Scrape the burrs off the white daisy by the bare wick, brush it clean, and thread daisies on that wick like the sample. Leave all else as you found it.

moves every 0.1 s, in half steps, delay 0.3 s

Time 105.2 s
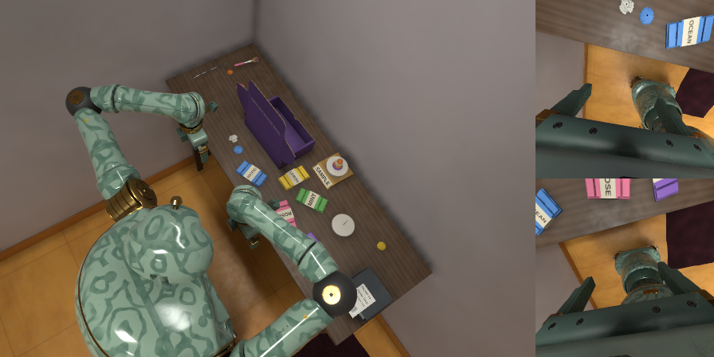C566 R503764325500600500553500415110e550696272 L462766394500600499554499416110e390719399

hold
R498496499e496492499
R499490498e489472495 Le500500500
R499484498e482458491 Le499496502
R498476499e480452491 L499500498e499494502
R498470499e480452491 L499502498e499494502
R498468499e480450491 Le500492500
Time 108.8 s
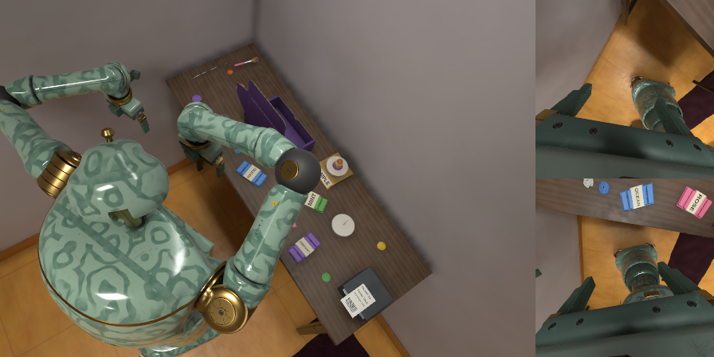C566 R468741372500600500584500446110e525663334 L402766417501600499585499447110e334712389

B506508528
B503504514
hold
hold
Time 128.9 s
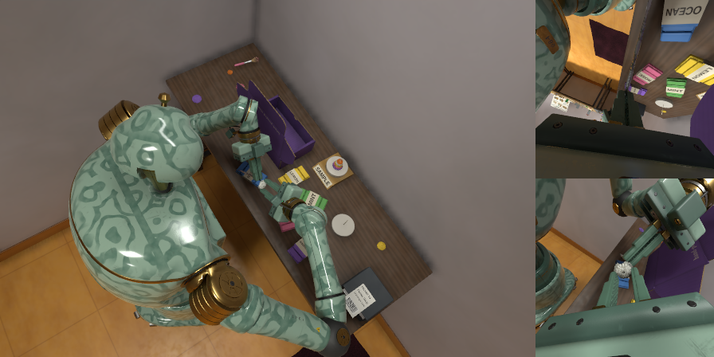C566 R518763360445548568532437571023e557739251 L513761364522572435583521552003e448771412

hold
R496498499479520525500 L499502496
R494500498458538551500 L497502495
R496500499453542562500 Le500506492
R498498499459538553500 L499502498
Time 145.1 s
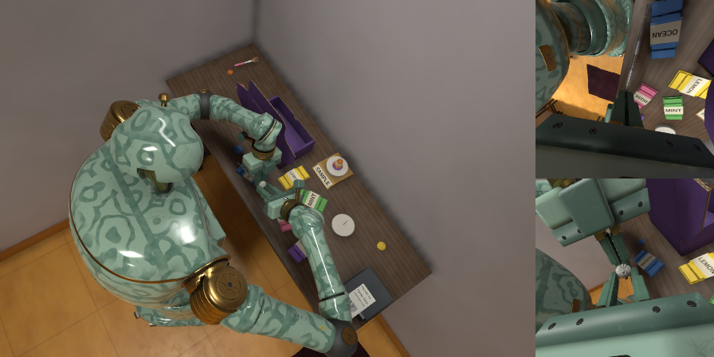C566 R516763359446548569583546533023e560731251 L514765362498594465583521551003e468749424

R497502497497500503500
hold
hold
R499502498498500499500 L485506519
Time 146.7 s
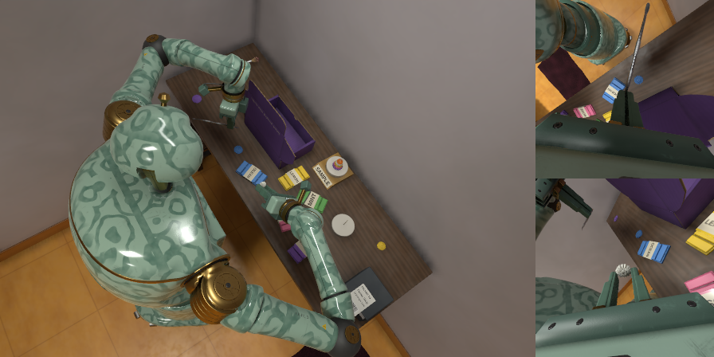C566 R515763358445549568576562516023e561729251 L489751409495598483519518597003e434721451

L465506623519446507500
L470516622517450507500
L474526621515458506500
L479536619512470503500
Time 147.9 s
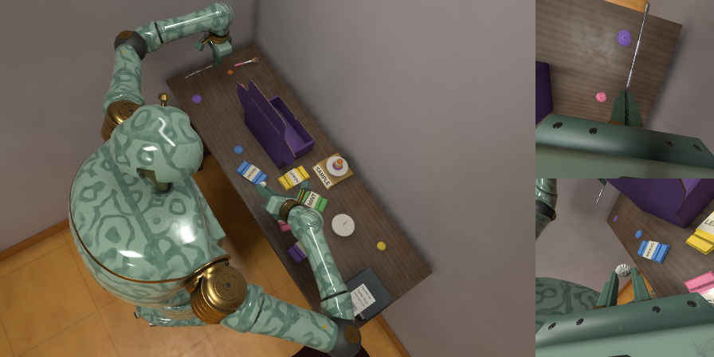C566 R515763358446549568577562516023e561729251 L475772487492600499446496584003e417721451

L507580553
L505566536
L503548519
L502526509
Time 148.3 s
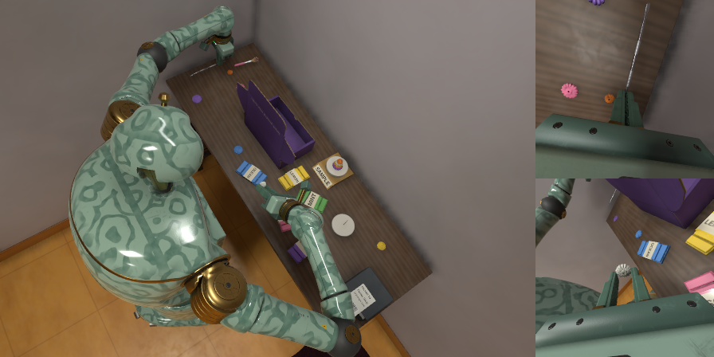C566 R515763358446549568577562516023e561729251 L477791502492600499446496584003e432729449

L499508502
hold
hold
L501500498499500502517
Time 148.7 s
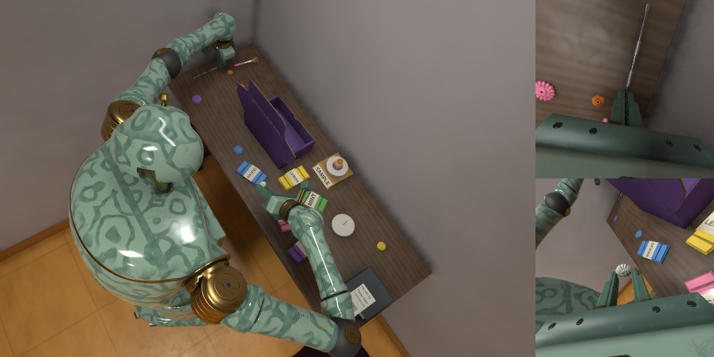C566 R515763358446549568576562516023e561729251 L477798505492600500446495584003e438731448

hold
hold
hold
L499488498501502498505
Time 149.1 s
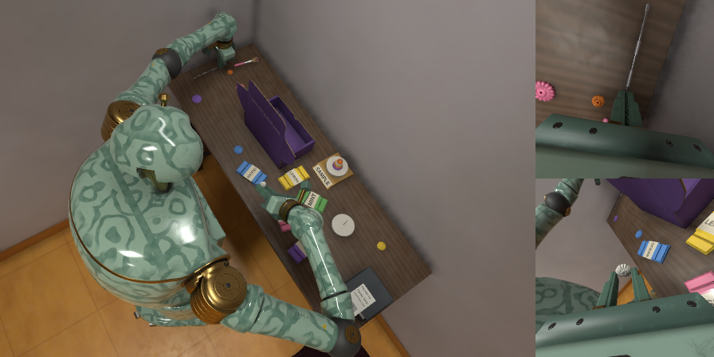C566 R515763358446549568576562516023e561729251 L477798505491600500446495584020e439731448

L499470489499506496500
L495466478498512493508
L494478469499520489500
L496490468499520489500
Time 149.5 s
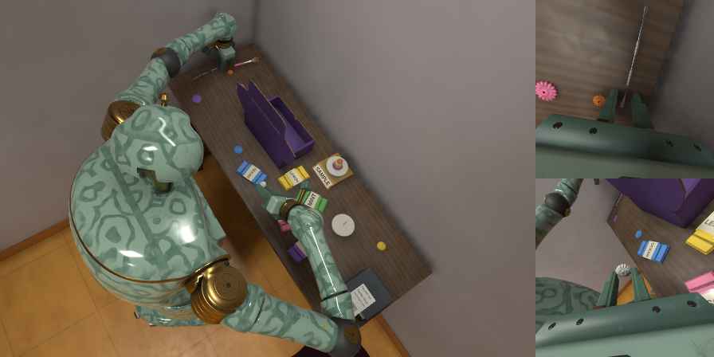C566 R515763358445549568576562516023e561729251 L477796505492600501448495585025e438731448

L496498474498516493500
L498500483499510496500
hold
hold
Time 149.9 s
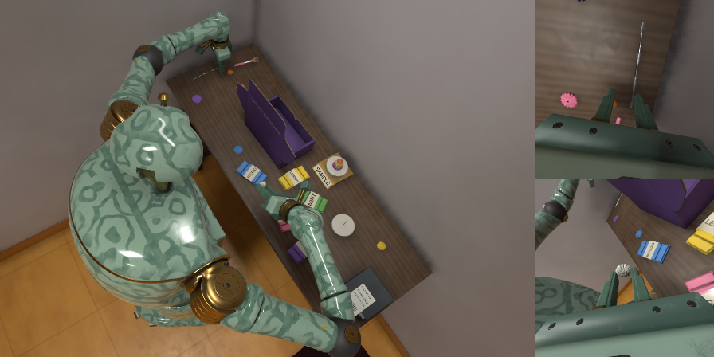C566 R515763358446549568576562516023e561729251 L476792498499600500460499592033e423731449

hold
L500500500 B501500500
B505500500
B510500500
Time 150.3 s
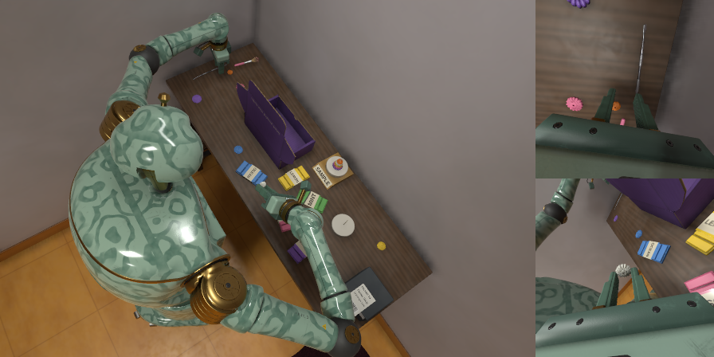C566 R515763358446549568576562516023e561729251 L476792497500600500462500592033e422731449

B515500500
B519500500
B522500500
B523499500
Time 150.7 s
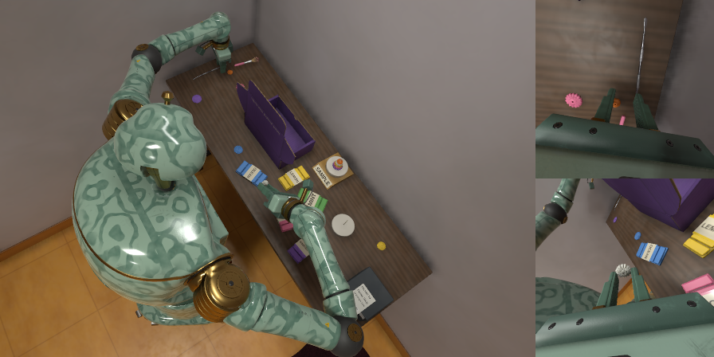C566 R518763360446549568577562516023e564729253 L479793499500600500462500592033e425731451

B523499500
B522500500
B520500500
B516500500
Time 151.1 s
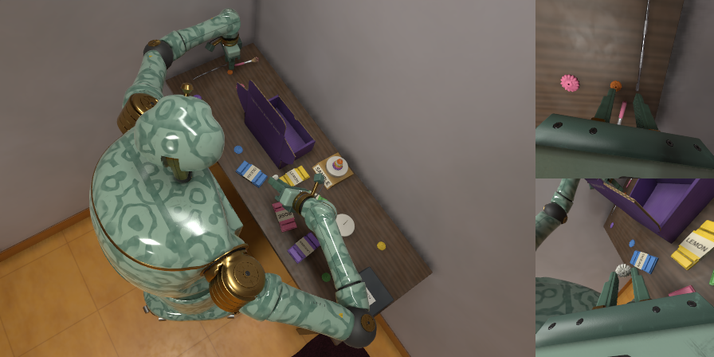C566 R526763365446549568576562516023e571729257 L487793504500600500462500592033e431731455

B512500500
B507500500
hold
hold
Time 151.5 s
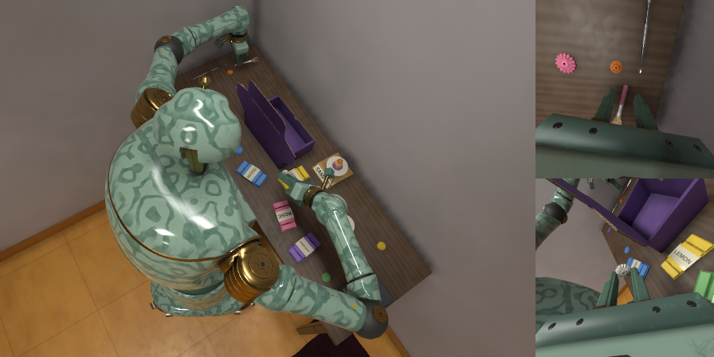C566 R533763370445549568576562516023e579729262 L495793508500600500462500592033e440731460

L500512500
L502526501500500500486
L502526499
L500518500
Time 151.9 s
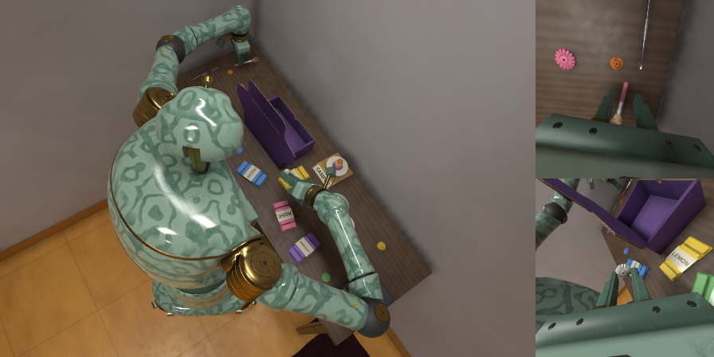C566 R534763370446549568577562516023e580729263 L495794509500600500462500592033e441731460

L498510499
hold
hold
L500498500500500500488
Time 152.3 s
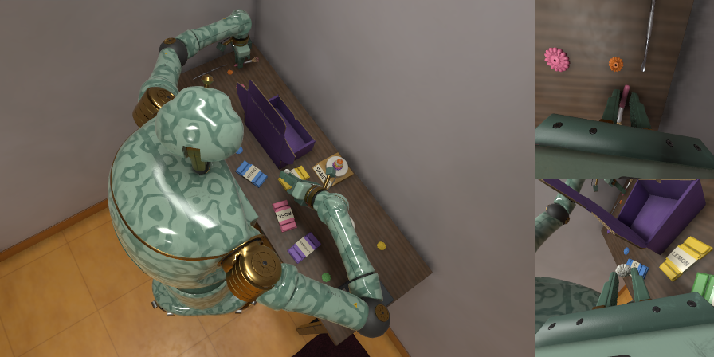C566 R534763370446549568576562516023e580729263 L495798509500600500462500592019e442733460

hold
hold
hold
L498500499500500500497
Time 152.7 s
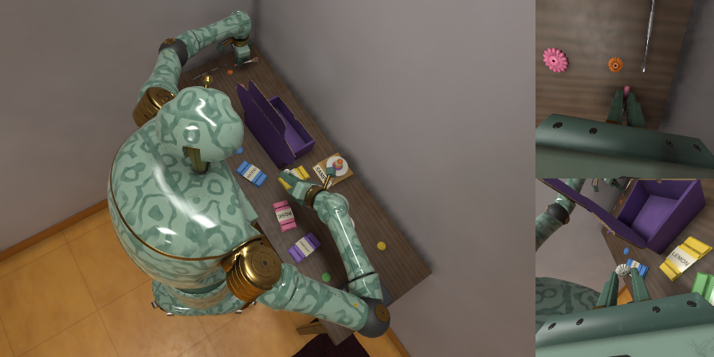C566 R534763370446549568576562516023e580729263 L495798509500600500462500592008e442733460

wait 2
R507496498499502502500 L512474485499492498500
R514492495497504503500 L530448466497480497500
R519488492497506503500 L548436444495458495500
R522486493497510505500 L563436426492436490500
R528484495494512507500 L570438413487426488500
R532480498494512509500 L573440410484424490500
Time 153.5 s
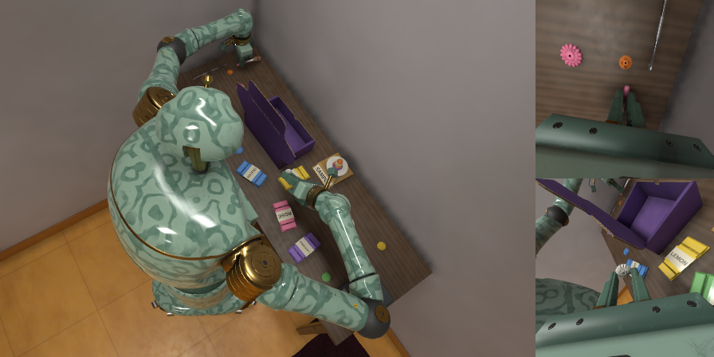C566 R536762369446549569576564514023e580728261 L500791504502600499451502587008e440730461

R533478500494512509500 L576442408482422491500
R535476501493514511500 L574444406479422492500
R536472505493516511500 L575446404477424494500
R535472509493516511500 L575446404476424496500
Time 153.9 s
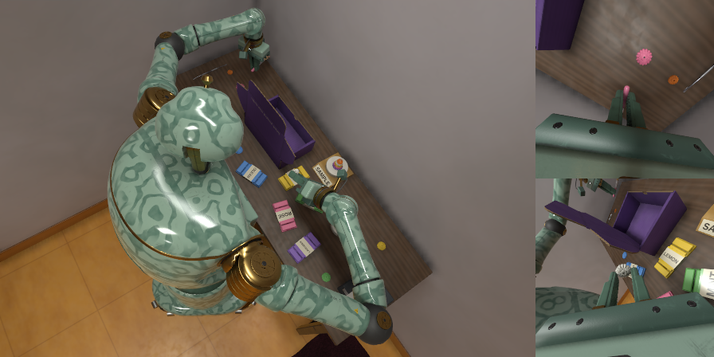C566 R542758368450549571573569504023e580725258 L515778485512599493413514548008e441727462

R532472513493516511500 L575448404474426497500
R531472514495516511500 L575448404472428497500
R528472520495516511500 L574448406471428499500
R525470523495516511500 L574448406471430501500
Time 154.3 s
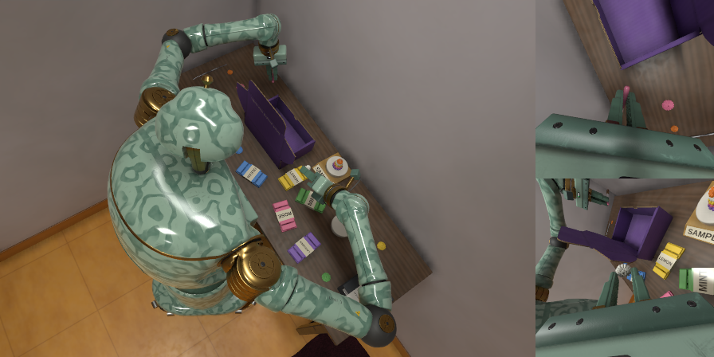C566 R549753370454549574567574493023e580722258 L529767467520597487402520496008e447725462

R522472525495516511500 L574448408468432502500
R520474526495514511500 L576448408468434502500
R518476527496512509500 L576448408468436502500
R514478526496510507500 L575446410468438504500
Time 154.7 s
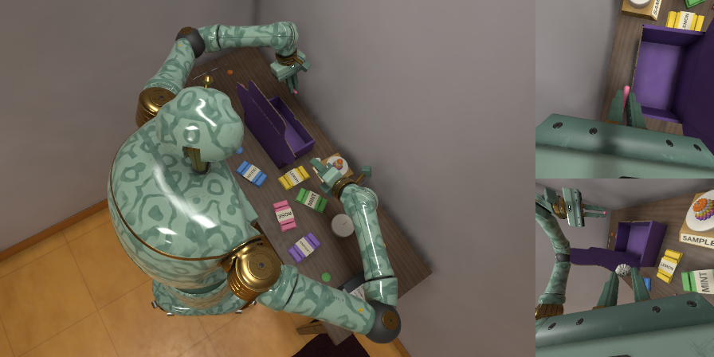C566 R557747375459549577558579481023e582718261 L548755443531593480423511437008e462721461

R510480525498510508500 L577444411466442503500
R508482525498510506500 L577444411468446504500
R505486522499506504500 L576444415470450504500
R503486519499504504500 L576444417472456505500
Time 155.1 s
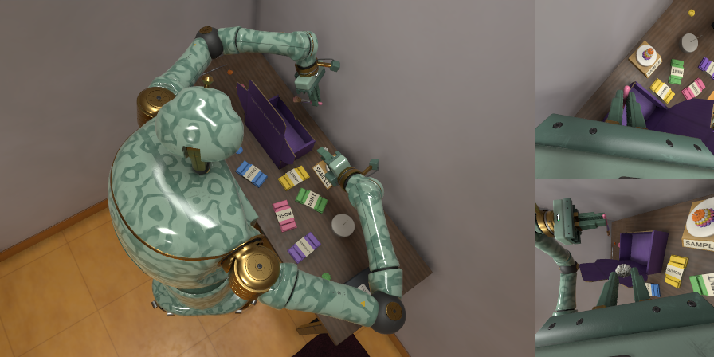C566 R560742381463549579550582473023e584715266 L564743423539589474461490408008e479715456

R500488516 L569446425481474503500
R500492515500502500500 L560452435
R501494513e503488513 L542464449499498498500
R499494510 L526476463
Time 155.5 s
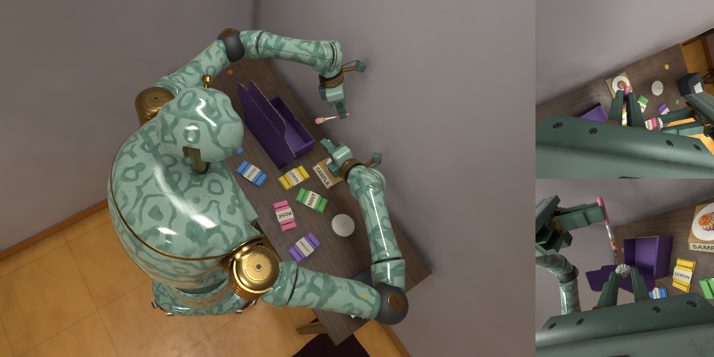C566 R562739385464548580546584470023e585713270 L579732406544585470493470405008e491709449

L511488482
hold
hold
hold
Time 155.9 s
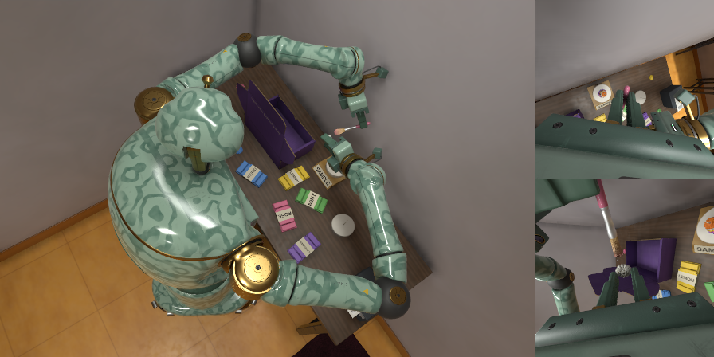C566 R562738388465548580546584470023e586711273 L590724393545584470497467406008e502702438

hold
L499498502
hold
hold
R498498499
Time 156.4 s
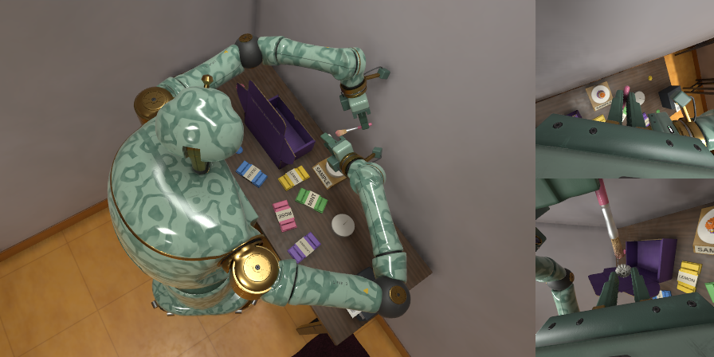C566 R562738388465548580546584470023e585711273 L590724393545584469497467406008e502703439

hold
L499498498
L491498485
L484498475
L480500474
L479502478
L479506486
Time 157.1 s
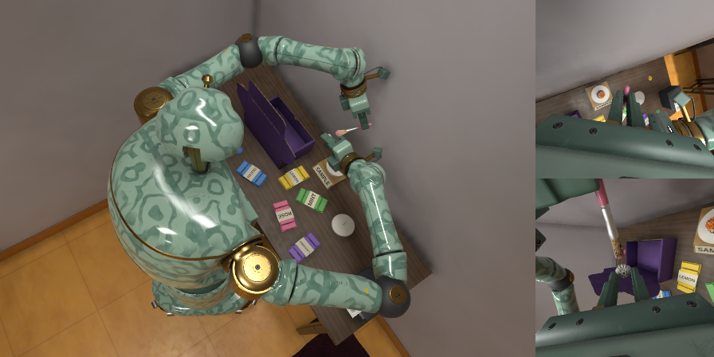C566 R562737388465548580546584470023e586711273 L589724391545584469497467406008e502702439

L481508495
L488506499
hold
hold
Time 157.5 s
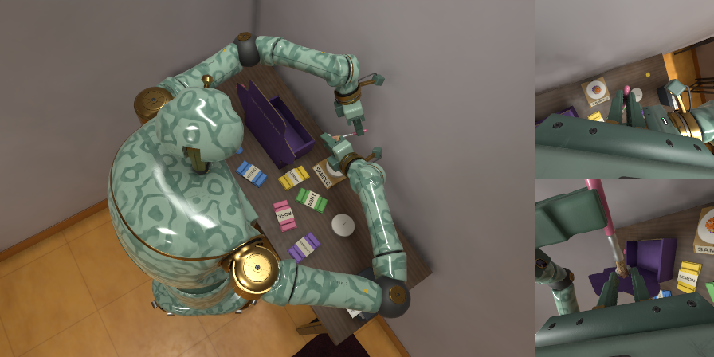C566 R562737388465548580546584470023e586711273 L585725388546584470497467405008e501703440

L498498499
hold
L492500498
L486504496
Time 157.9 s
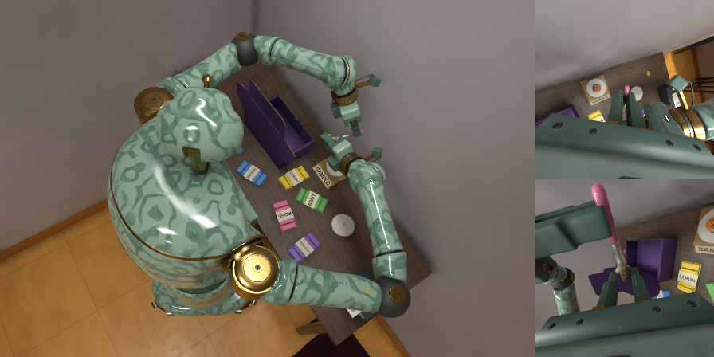C566 R562737388465548580546584470023e586711273 L584726388545584469497467406008e500703441

L485506496
L488504497
L498498499
L509496504
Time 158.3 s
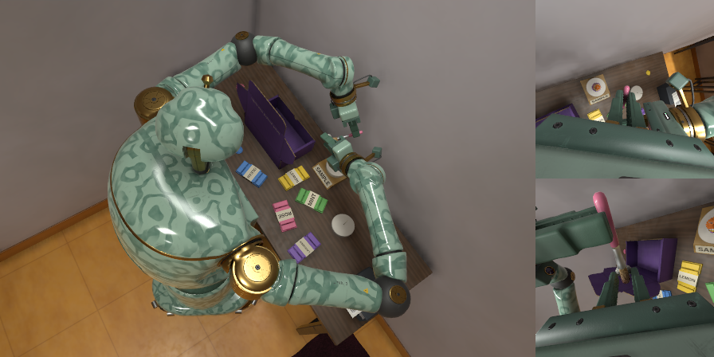C566 R562738389465548580546584470023e586711273 L582726387546584469497467406008e499704442

L515494506
L513494505
L502496501
L489500495
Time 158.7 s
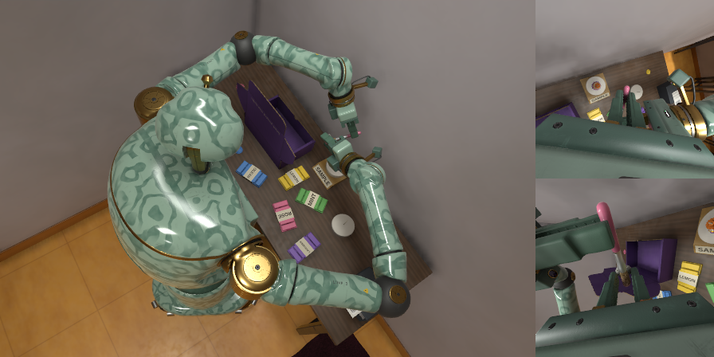C566 R562737389465548580546584470023e586711273 L582726387545584469497467406008e499703442

L483504493
L485506496
L496502499
L508496502
